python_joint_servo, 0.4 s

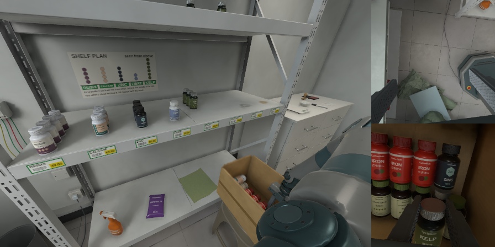R joints 43 101 -113 92 136 -25 -125, 145 -694 330, 5 20 -98, -97 26 0, 42. L joints -19 146 19 48 138 -115 -11, 503 549 1105, 0 0 -100, 0 -100 0, 128. Torso joints 603. Base. Head -40 28. Camera 122 -60 1107, 68 -57 -46, -64 -77 0
right.servo_j([0.742, 1.759, -1.981, 1.605, 2.382, -0.433, -2.180])
right.gripper.move(0.042)
left.servo_j([-0.332, 2.545, 0.333, 0.833, 2.405, -2.011, -0.196])
left.gripper.move(0.128)
torso.move(0.603)
base.move(0.000, 0.000, 0.000)
head.move(-0.700, 0.480)

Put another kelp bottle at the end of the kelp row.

right.servo_j([0.746, 1.782, -1.924, 1.600, 2.339, -0.498, -2.182])
right.gripper.move(0.032)
